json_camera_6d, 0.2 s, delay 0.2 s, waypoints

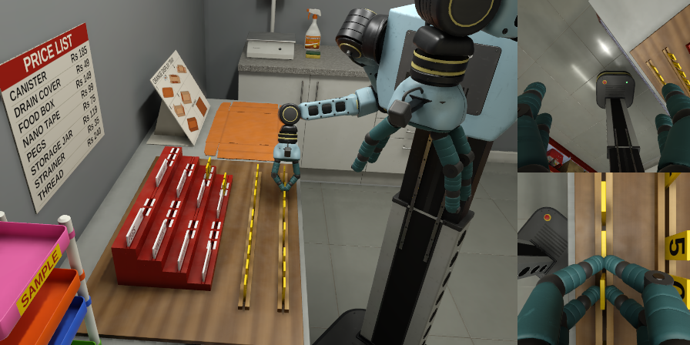R 81 41 1299, -5 99 14, -100 -5 3, 0, tips 19 -6 131, 19 7 131, -19 8 132, -19 -10 131. L 200 5 555, -4 86 51, -73 -37 57, 112, tips 19 66 131, 19 -66 131, -19 -66 131, -19 66 131. Base. Camera 774, 4 -86 -51
{"right": {"position": [0.081, 0.041, 1.299], "rotation": [-0.033, 0.138, -0.990, -0.998, -0.054, 0.026], "gripper": 0.000, "thumb": [0.019, -0.006, 0.131], "index": [0.019, 0.007, 0.131], "middle": [-0.019, 0.008, 0.132], "ring": [-0.019, -0.010, 0.131]}, "left": {"position": [0.200, 0.005, 0.555], "rotation": [-0.683, 0.355, -0.638, -0.729, -0.374, 0.573], "gripper": 0.112, "thumb": [0.019, 0.066, 0.131], "index": [0.019, -0.066, 0.131], "middle": [-0.019, -0.066, 0.131], "ring": [-0.019, 0.066, 0.131]}, "base": [0.000, 0.000, 0.000]}

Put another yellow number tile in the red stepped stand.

{"right": {"position": [0.081, 0.041, 1.299], "rotation": [-0.026, 0.137, -0.990, -0.998, -0.053, 0.019], "gripper": 0.000, "thumb": [0.019, 0.007, 0.123], "index": [0.019, -0.013, 0.119], "middle": [-0.019, -0.014, 0.119], "ring": [-0.019, 0.011, 0.119]}, "left": {"position": [0.200, 0.005, 0.555], "rotation": [-0.683, 0.354, -0.638, -0.729, -0.374, 0.573], "gripper": 0.112, "thumb": [0.019, 0.066, 0.131], "index": [0.019, -0.066, 0.131], "middle": [-0.019, -0.066, 0.131], "ring": [-0.019, 0.066, 0.131]}, "base": [0.000, 0.000, 0.000]}
